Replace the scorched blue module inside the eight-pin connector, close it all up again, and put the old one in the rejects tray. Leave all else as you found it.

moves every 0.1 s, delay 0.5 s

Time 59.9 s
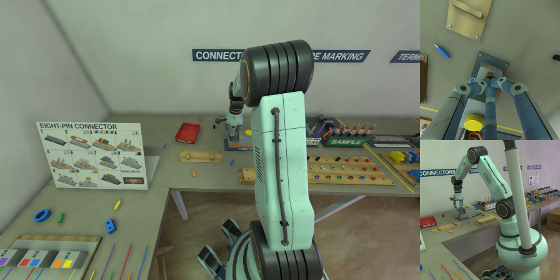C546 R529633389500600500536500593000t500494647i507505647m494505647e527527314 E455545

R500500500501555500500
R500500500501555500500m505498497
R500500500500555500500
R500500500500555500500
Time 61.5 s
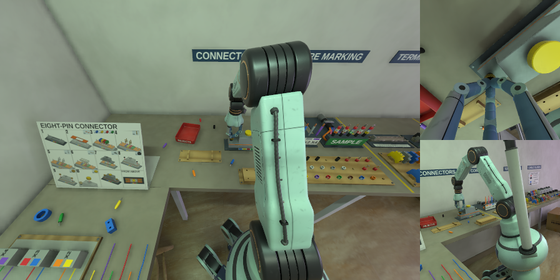C546 R529635390500600500540500408000t500493646i507505646m494504646e527528315 E455545

R500508500500443501500
R500508500499443500500t500521487m527483479
R500508501499443500500
R500508501499443500500
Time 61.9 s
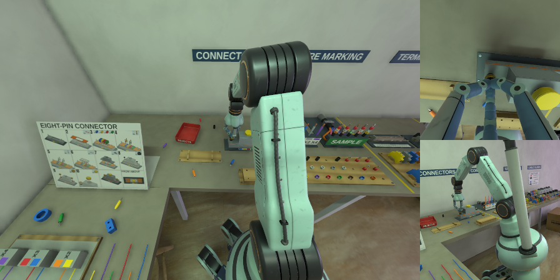C546 R529635390500600500597500477000t500495645i506504645m495504646e527528315 E455545

R500509501499442500500t500522487m528483479
R500509501499442500500
R500509501499443501500
R500509501499443501500m528483478
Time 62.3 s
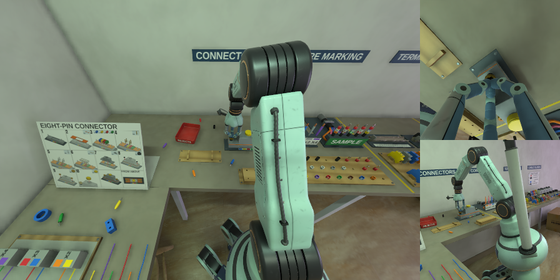C546 R529635389500600500588499547000t500496646i506504646m495504646e527528315 E455545

R499509501500443501500
R499509501500443500500
R499509501499442500500
R499509501499443500500
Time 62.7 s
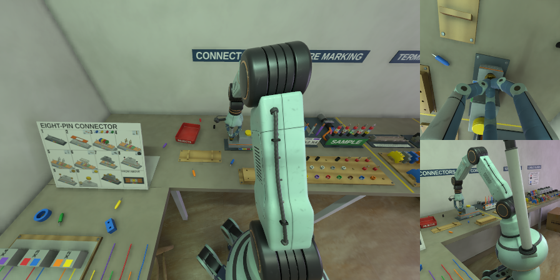C546 R529634390500600500513500599000t500495646i506504646m495504646e527528315 E455545

R499509500499444501500
R499509500499443501500m527484478
R499510500499443500500m528483478
R499510500499443500500
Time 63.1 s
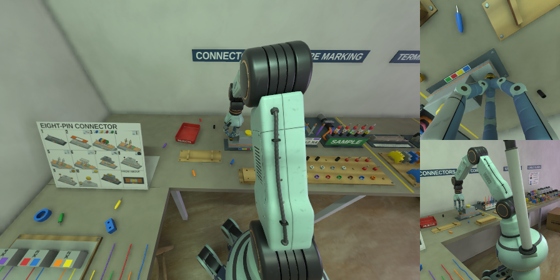C546 R529634390500600501444500583000t500495646i506504646m495504646e527528315 E455545

R499510500499442501500
R499510500499443501500m527483478
R499510500499443500500
R499510500499443500500
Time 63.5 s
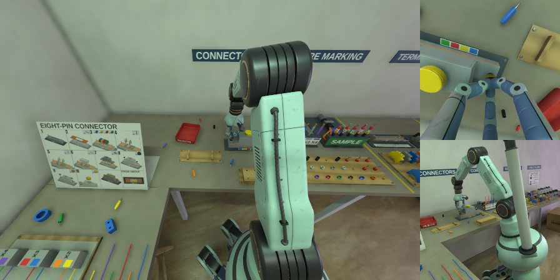C546 R529634390500600500400500505000t500495646i506504646m495504646e527528315 E455545

R499510499499446500500
R499510499499466500500m527483478
R499510499499487500500
hold
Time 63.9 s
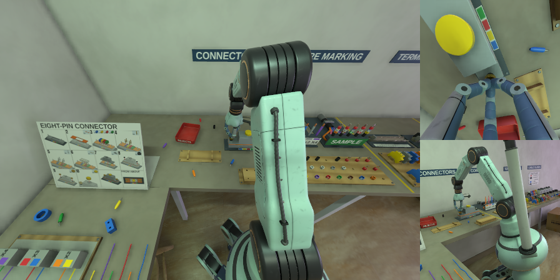C546 R529634390500600501430501429000t500496646i506504646m495504646e527528315 E455545

hold
R500503499499499500500
R500496499499503500500
R500495500499522500500
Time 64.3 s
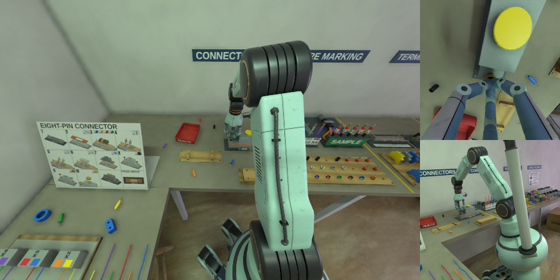C546 R529634390500600501472501404000t500496646i506504646m495504646e527528315 E455545

R500497500500543500500
R500500500500553500500
R500500500500556500500
R500500500500556499500
R500500500500556499500
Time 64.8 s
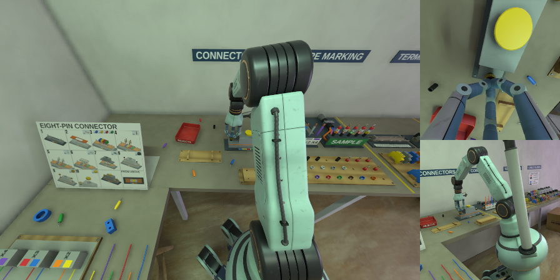C546 R529634389500600500471500404000t500496647i506504646m495504647e527528314 E455545

R500500500500556500500
R500500500501556500500t500516490i481488486m521487484
R500500500500555499500t500509495i489492493m513491492
R500500500500555500500t500502498i497496498m505496497
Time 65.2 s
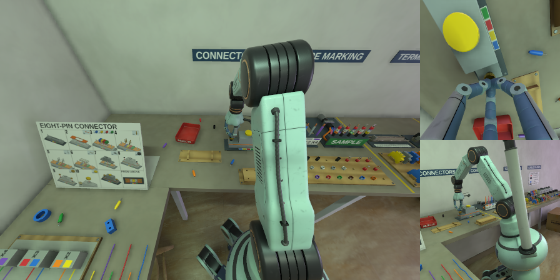C546 R529633389500600500415500447000t500496647i506504646m495504647e527527314 E455545

R500500501500556500500m505497497
R500500500500556500500i497497498m505497497
R500501500500556500500
R500500500500555499500
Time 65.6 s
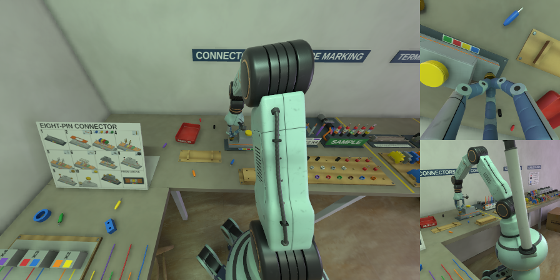C546 R529633389500600500404500528000t500496647i506504646m495505647e527527314 E455545

R500500500500555499500
R500500500501556500500
R500500500501556500500t500504498m505498497
R500500500500555500500
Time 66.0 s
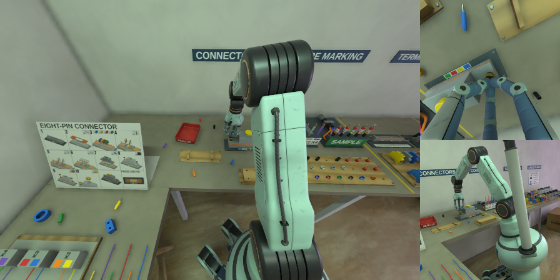C546 R529633389500600500466500594000t500493647i507504647m494504647e527528314 E455545

R500500500500555500500
R500500500500556499500
R500500500500556499500
R500500500501555500500
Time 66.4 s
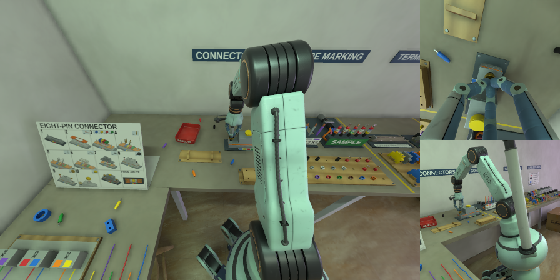C546 R529633389500600500546500589000t500493647i508504647m494504647e527527314 E455545

R500500500501556500500
R500500500500556500500i496497497
R500501500500555500500
R500500500500555499500
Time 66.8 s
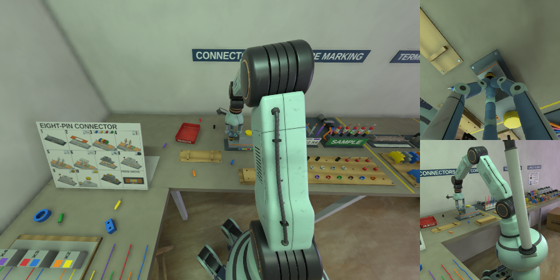C546 R529633389500600500594500535000t500493647i507504647m494505647e527527314 E455545

R500500500500555499500t500503498
R500501500500551500500
R500507500500532500500
R500512500500508500500
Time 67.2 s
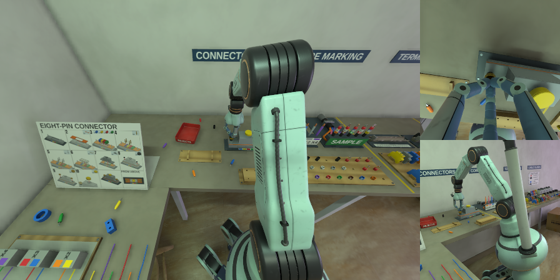C546 R529633389500600500584500445000t500493647i507504647m494505647e527527314 E455545

R499509500500479500500
R500509500500456500500t500511494i486492492m513492492
R500509500499445500500t500518489i477487484m523487483
R500508500499443500500t500522487i474485480m526484479
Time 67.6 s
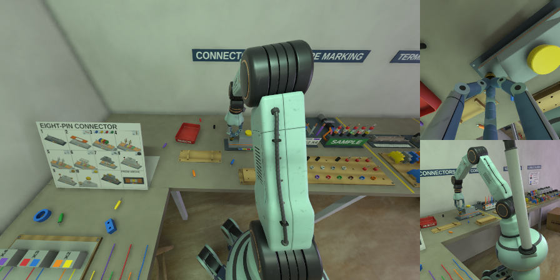C546 R529633389500600500529500404000t500493647i508504646m494505647e527528314 E455545

R500508500499443500500
R500508499499443500500m526484479
R501508499499443500500
R501508500499443500500t500521487
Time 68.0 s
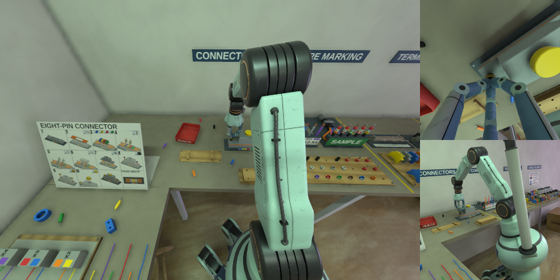C546 R529634390500600501558501418000t500494646i507504646m495504646e527528315 E455545

R501508500499443500500
R501508500500443500500i475485480m527483479
R501508500500444500500
R501508501499444500500
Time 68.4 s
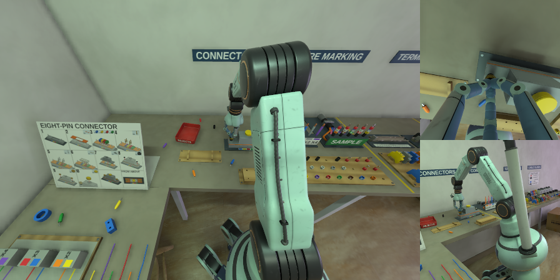C546 R529634390500600500597500478000t500495645i506504645m495504646e527528315 E455545

R500509501499442500500t500522487
R500509501499442500500
R500509501499443500500
R500509501500443500500
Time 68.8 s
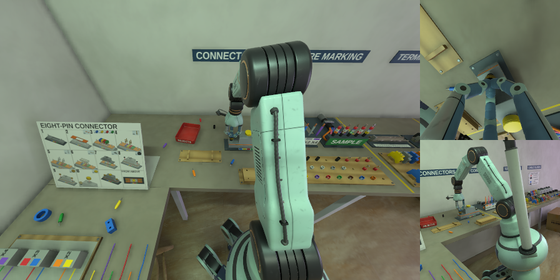C546 R529634389500600501576500565000t500495646i506504646m495504646e527528315 E455545

R500509501500444501500
R500509501499443500500
R499509501499442500500
R499509501499443501500
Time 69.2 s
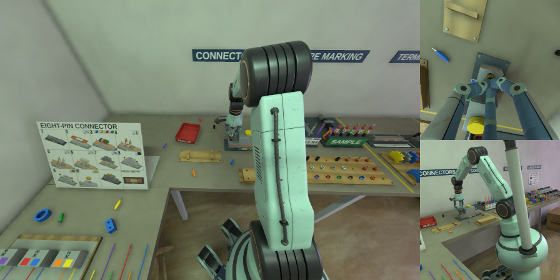C546 R529634389500600500503500600000t500495646i506504646m495504646e527528315 E455545

R499509501499443501500
R499509501500443500500
R498509501500443500500
R498509501499442501500
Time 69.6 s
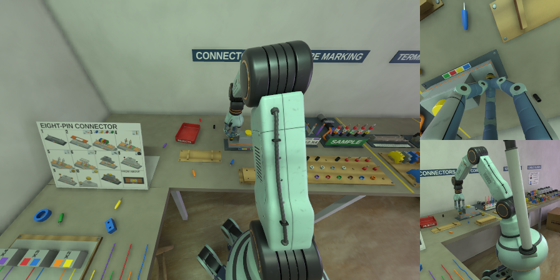C546 R529634389501600500428500570000t500495646i506504646m495504646e527528315 E455545

R498509500499443501500
R498509500499443500500
R498509500499443500500
R498509500499447501500
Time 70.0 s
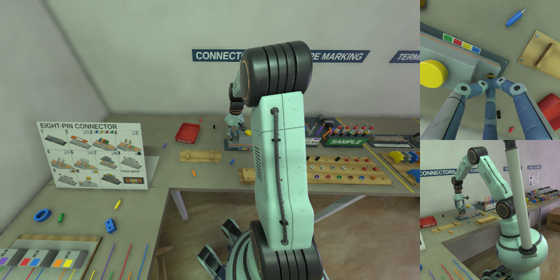C546 R529634390501600500400501505000t500495646i506504646m496504646e527528315 E455545

R499509499499466501500
R499509499499487500500
hold
hold
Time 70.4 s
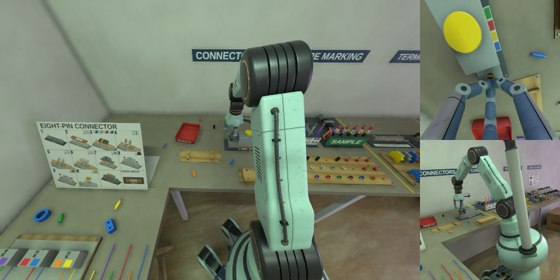C546 R529634390501600501430501429000t500495646i506504646m496504646e527528315 E455545

R499502499
R499496499499503500500
R499495500499522500500
R500497500500543500500t500522486
